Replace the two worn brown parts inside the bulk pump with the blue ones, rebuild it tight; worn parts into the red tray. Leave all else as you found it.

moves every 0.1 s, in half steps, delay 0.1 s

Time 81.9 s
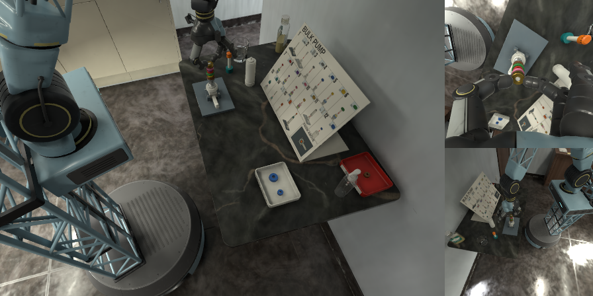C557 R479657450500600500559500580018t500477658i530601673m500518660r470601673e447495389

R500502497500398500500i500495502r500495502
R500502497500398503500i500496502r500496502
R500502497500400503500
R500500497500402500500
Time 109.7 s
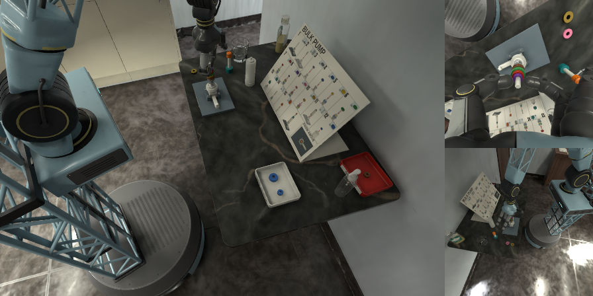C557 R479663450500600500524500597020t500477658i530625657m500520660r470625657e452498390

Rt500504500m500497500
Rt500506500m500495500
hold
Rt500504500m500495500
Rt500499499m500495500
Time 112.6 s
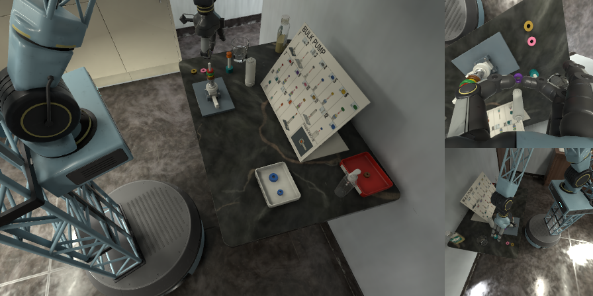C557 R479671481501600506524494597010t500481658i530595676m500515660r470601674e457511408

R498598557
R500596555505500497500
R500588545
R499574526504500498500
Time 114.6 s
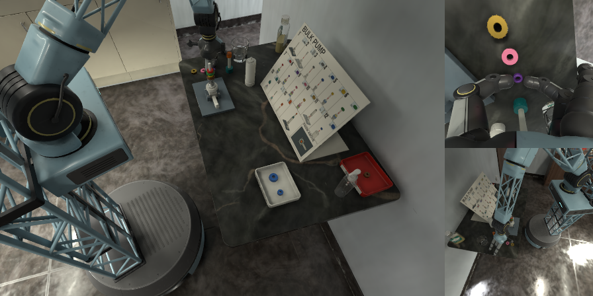C557 R478700494502599510524490597017t500478658i530620661m500519660r470613667e462533428

hold
R500492500i500502498r500509492
R500480500r500505496
R501456493t500497500m500504500r500504496
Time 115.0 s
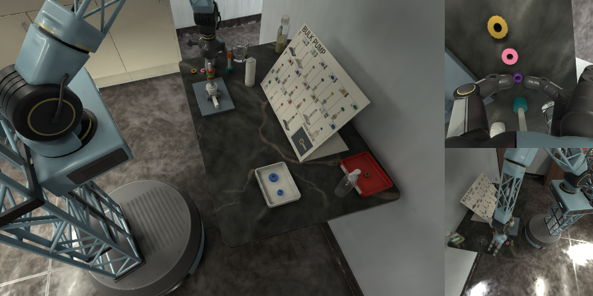C557 R478698494502599510524490597017t500478658i530623659m500519660r470620661e462531428

R500428482t500496500i500503497
R499410467497500500500i500505496m500504500
R501404453496500502500r500503497
R500404445496500502500i500503497
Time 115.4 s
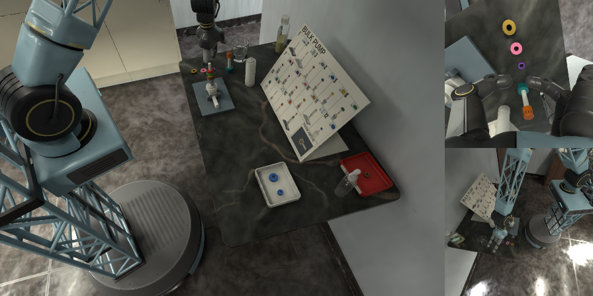C557 R478680488502600509524491597025t500475658i530624657m500523660r470621660e458517416

R501402440495500503500e486432419
R500406442495500503500r500503497e484438420
R500412445495500503500e478444425
R499430452e477456441
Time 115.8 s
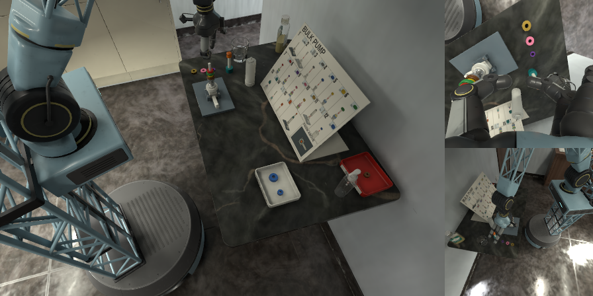C557 R479660475502600507524493597026t500474658i530625656m500523660r470619662e453503399

R500456460496500502500r500503497e486472458
R503474460496500502500
R502480449495500503500r500503497
R500480445495500503500r500503497
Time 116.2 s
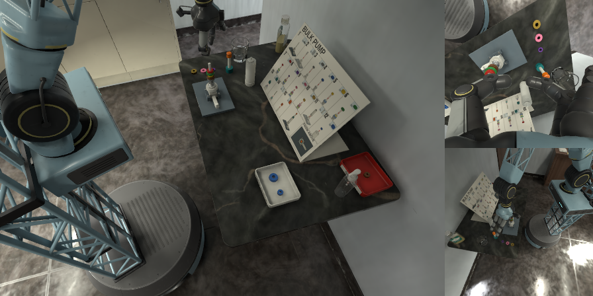C557 R479652465501600504524496597026t500474658i530625656m500524660r470618663e450497390

R501486453496500502500r500503497
R501492456496500502500
R501496448494500500500r500505496
R501506450
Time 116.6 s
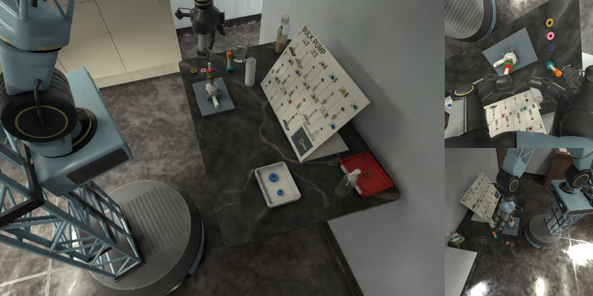C557 R479650454500600501523499597026t500474658i530625656m500524660r470616664e447493384

R501518469
R502520489r500505496
R500512497497500500500r500505496
hold
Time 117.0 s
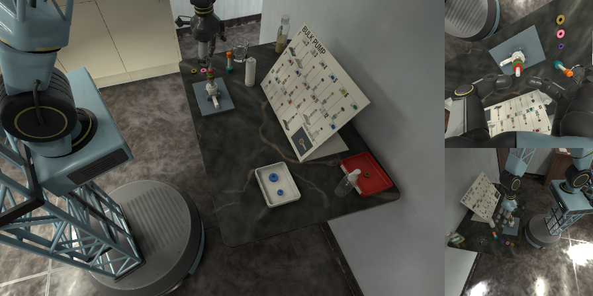C557 R479653450500600500524500597026t500474658i530625656m500524660r470622659e448494384

hold
Rr500502498
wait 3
R501510498
R501524498
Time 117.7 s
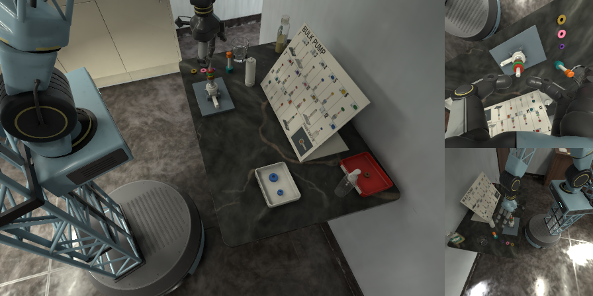C557 R479654450500600500524500597026t500474658i530625656m500524660r470623659e448494385

R500540500
R500550500
R500542500
R500528500
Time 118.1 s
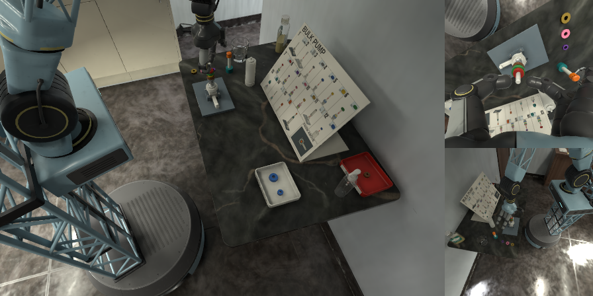C557 R479663450500600500523500597026t500474658i530625656m500524660r470623659e453499390

R501512498
hold
hold
Rt500502500m500498500r500502498
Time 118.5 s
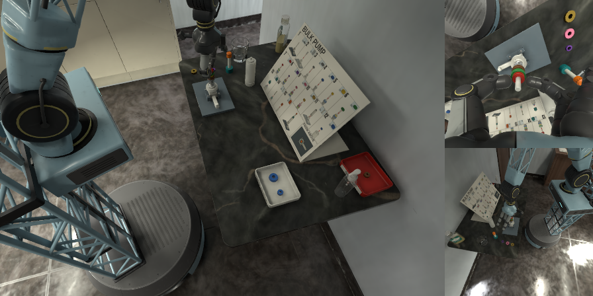C557 R479665450500600500524500597026t500474658i530625656m500523660r470623659e453499391

Rt500505500m500495500
hold
Rt500504500m500495500
Rt500503500m500495500
Rt500498500m500495500
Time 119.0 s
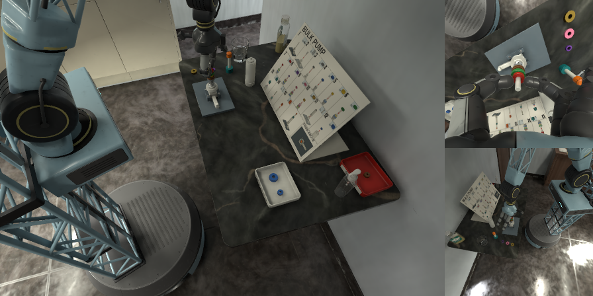C557 R479665450500600500524500597017t500479658i530625656m500518660r470622659e453499391

Rt500499499i500499501m500498499r500502498
Rt500502498i500494505m500496497r500499500
Ri500493506r500495504
Rt500504499i500493506m500495498r500494505
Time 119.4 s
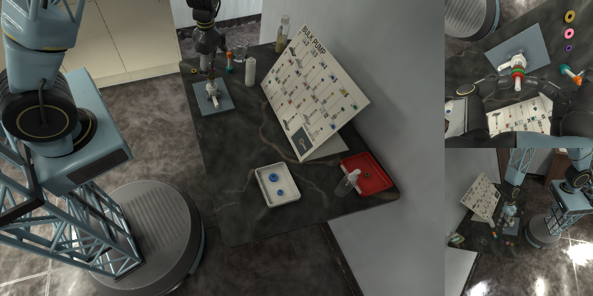C557 R479665450500600500524500597016t500478658i530622659m500517660r470619662e453499391

Ri500492506r500495504
Ri500492506r500496503
Rt500504498i500492506m500494497r500496503
R500500500i500492505r500496503
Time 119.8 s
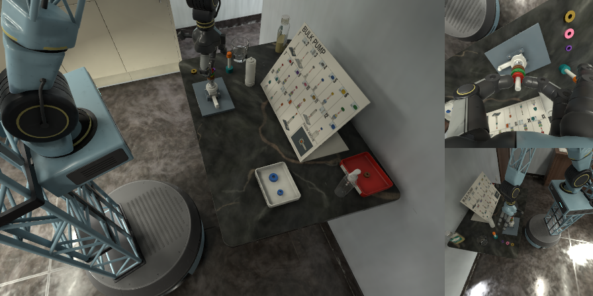C557 R479665450500600500524500597016t500478658i530613666m500517660r470612667e453499391

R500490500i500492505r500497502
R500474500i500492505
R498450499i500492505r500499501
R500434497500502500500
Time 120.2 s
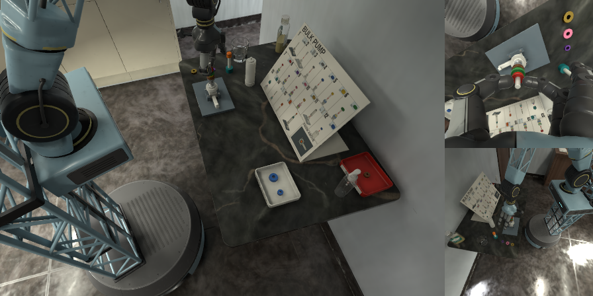C557 R479661450500600500523500597016t500478658i530604672m500517660r470608670e450496388

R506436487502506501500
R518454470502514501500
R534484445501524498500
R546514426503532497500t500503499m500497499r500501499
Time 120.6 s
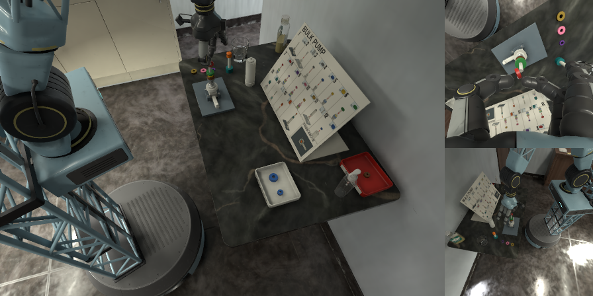C557 R481649445501600501531499595008t500481657i530599675m500512658r470607671e445491379

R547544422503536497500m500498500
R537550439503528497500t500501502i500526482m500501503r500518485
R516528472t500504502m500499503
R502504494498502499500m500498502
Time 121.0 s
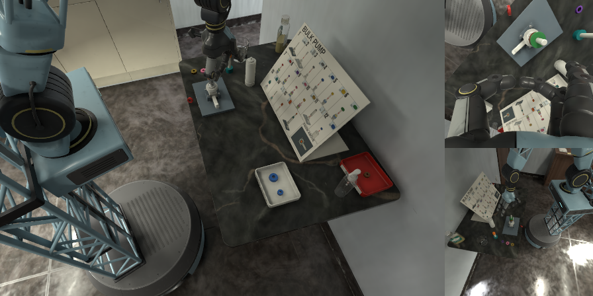C557 R490657431503600503551496586005t500482657i530611668m500511659r470610669e448492378

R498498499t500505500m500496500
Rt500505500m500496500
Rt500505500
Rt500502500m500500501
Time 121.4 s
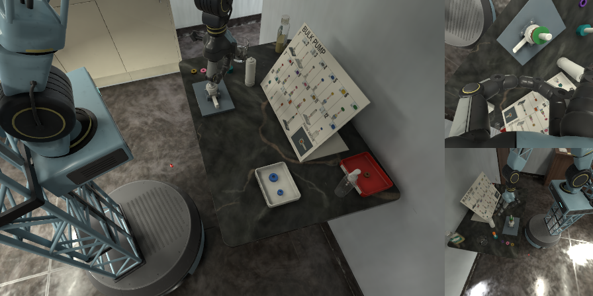C557 R490657431503600502551497586000t500487658i530624657m500508660r470619662e448492378

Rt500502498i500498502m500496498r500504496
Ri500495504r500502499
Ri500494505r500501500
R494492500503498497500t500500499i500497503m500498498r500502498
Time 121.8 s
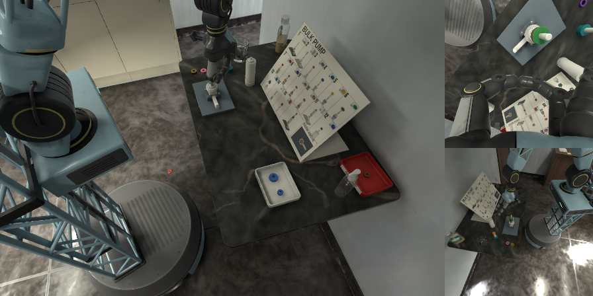C557 R490657431503600502551497586000t500488658i530621660m500508660r470619662e448492378

R485480503505496491500t500494500i500502499m500506500r500502498
R473470506506494490500t500488502i500504496m500514500r500505496
R467466508502492494500t500487501i500504496m500516501r500505496
R460470510498490499500i500505496m500512500
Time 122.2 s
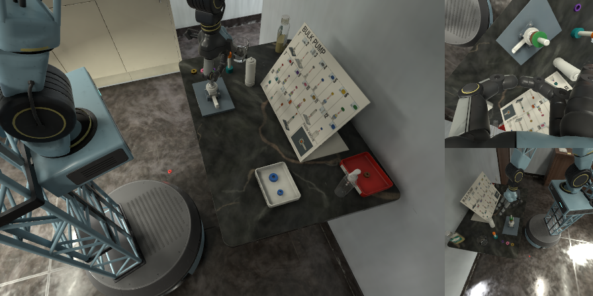C557 R486653432509599505547491588011t500481658i530620661m500515660r470619662e439487376

R450478515499486502500i500505496m500506500r500505496
R436488519497484503500t500498499i500505496
R429492521496482502500i500501499r500502498
R433496519497482500500
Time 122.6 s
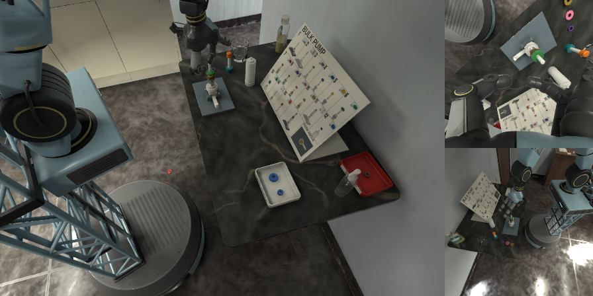C557 R474648436508600505538493592026t500474658i530624657m500524660r470623658e432485376

R444498515499486502500t500499500r500502498
R442502518497484503500
R421508524497478503500r500503497
R399512528497474503500
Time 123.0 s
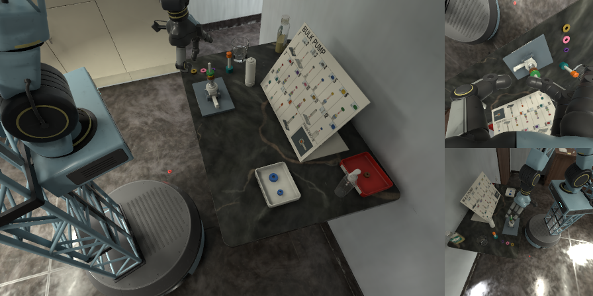C557 R460648440507600504525495597027t500474658i530625657m500524660r470623659e427484378

R392510530497470503500
R389510533497470503500
R387512532497470503500
R387512532497470503500
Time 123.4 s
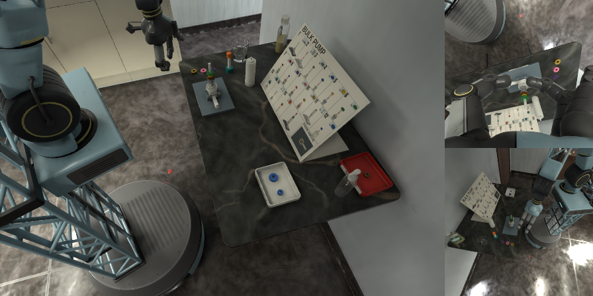C557 R436651447505600503503497600027t500474658i530625657m500524660r470622659e422484385

R387512532497470503500
R387518532496470505500
R390526532496470505500
R403542530499474504500e504530572
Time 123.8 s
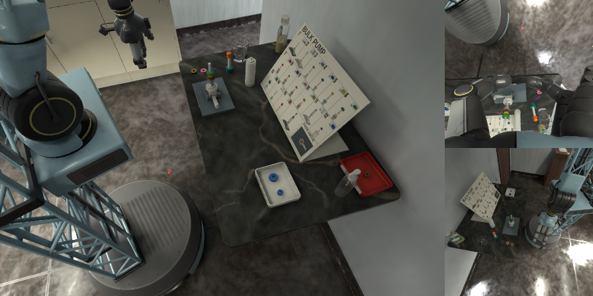C557 R411654454503600500480500598027t500474658i530625657m500524660r470622659e418487396

R418560524500478503500e504540583
R433572519500482503500e492546591
R453582515500488503500e480550594
R471590509502492501500
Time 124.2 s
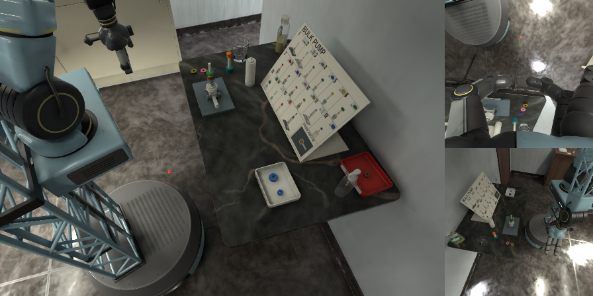C557 R394668459501600500465501594027t500474658i530625657m500524660r470622659e417497416

R485594505
R493592502502498501500
R500592500
R504592501503500500500
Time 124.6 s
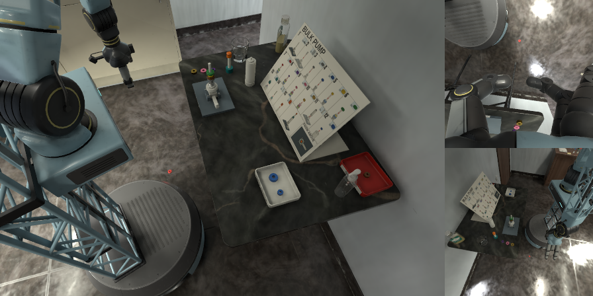C557 R390689460499600499462501592027t500474658i530625657m500524660r470622659e408510436

R503592503
R503592503
R504594501
R503600503
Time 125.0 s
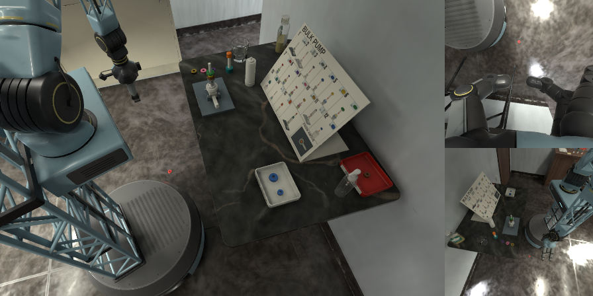C557 R391710460499600499462501592027t500474658i530625657m500524660r470622659e391527452

R502604501
R502606501e414612553
R502606501e445614548
R503612500e476616546
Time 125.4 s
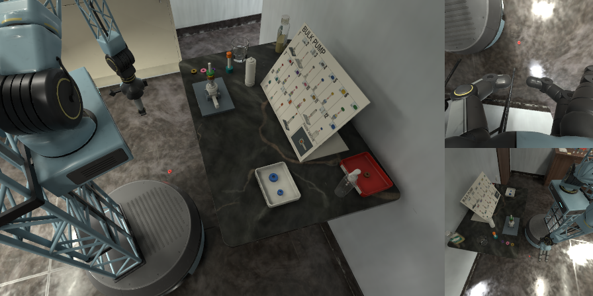C557 R390733460499600499462501592027t500474658i530625657m500524660r470622659e377551464

R506616500e493620542
R503620500e488624535
R502622501e482630527
R502624501e483630520
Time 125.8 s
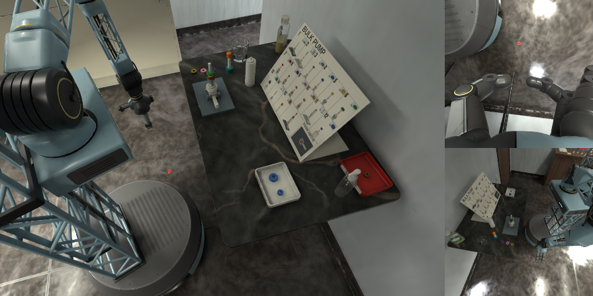C557 R391762460500600499462501593027t500474658i530625657m500524660r470622659e376578472

R502624501e487630512
R500618500e489620506
R500612500e493616499
R501590498e495592496
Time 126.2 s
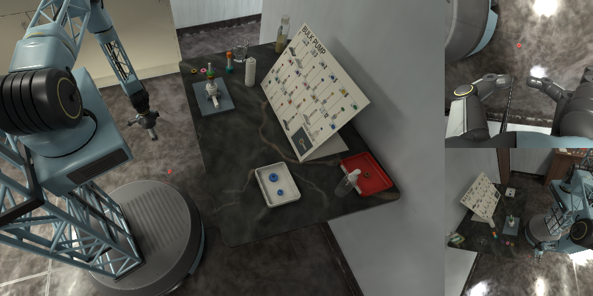C557 R391786460500600499462501593027t500474658i530625657m500524660r470622659e375605474

R500560500e494560495
R500530500e493530496
Re491510498
Re496504499
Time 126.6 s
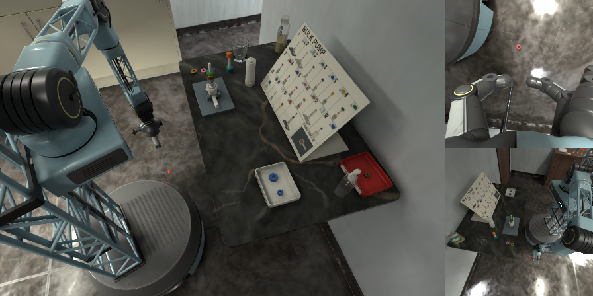C557 R391797460500600499462500593027t500474658i530625657m500524660r470622659e374614473

Re500500500
R500500500
hold
hold
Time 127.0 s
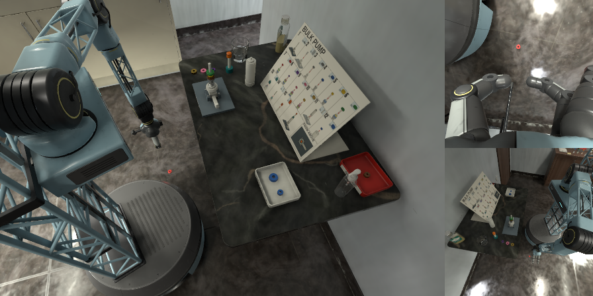C557 R391797460500600500462500593027t500474658i530625657m500524660r470622659e374614473

hold
R500502500
R500508500e500508500
R500516500e500516500
R501522498e500522500
R500530500e500530500
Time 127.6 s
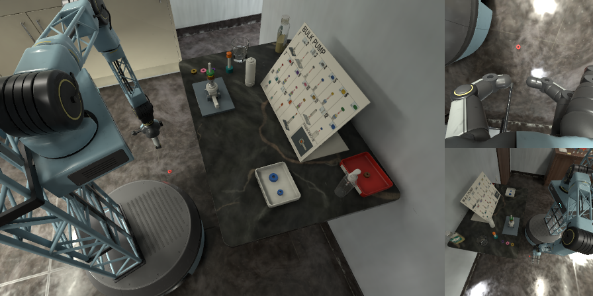C557 R391800460500600500462500593027t500474658i530625657m500524660r470622659e374617473

R500538500e500538500
R500544500e500544500
R500550500e500550500
R500550500e500550500
